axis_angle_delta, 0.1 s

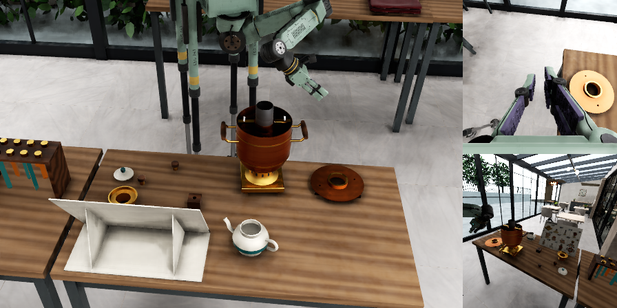R 662 179 255, 19 69 -69, 96 -27 0, 15. Base. Camera 2011 -618 1243, -73 25 -64, 32 95 0

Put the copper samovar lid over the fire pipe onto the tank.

position: 0.6 0.0 -0.2; rotation: -0.88 0.48 0.00 1.1; gripper: 5.5
base: 0.0 0.0 0.0
